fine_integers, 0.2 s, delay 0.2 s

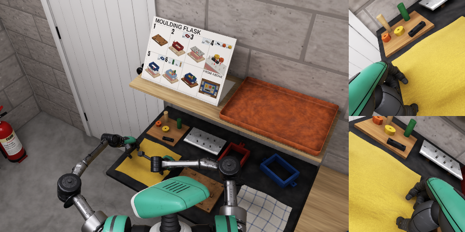R 571 51 795, 6 12 -99, 84 -55 -1, 22, tips 15 25 125, 15 80 126, 6 44 74, -10 40 66, -22 39 60. L 687 222 795, -8 -9 -99, -83 55 1, 27, tips 15 -20 125, 15 -80 125, 6 -44 74, -10 -40 66, -21 -39 60. Base. Camera -440 -71 2186, 71 4 -70, 1 -100 -4
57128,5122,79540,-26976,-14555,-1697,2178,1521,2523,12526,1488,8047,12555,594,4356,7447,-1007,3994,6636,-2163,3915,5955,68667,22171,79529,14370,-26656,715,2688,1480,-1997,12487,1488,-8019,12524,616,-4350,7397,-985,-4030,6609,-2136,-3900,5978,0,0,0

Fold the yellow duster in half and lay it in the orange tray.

57200,5015,79048,-26978,-14511,-1557,110,1633,4298,12012,1600,6470,12339,594,4357,7147,-1007,3994,6386,-2063,3915,5755,68710,22183,79016,14333,-26628,649,1378,1581,-3244,12225,1582,-6923,12420,616,-4351,7252,-985,-4030,6409,-2136,-3900,5778,8,-13,-2
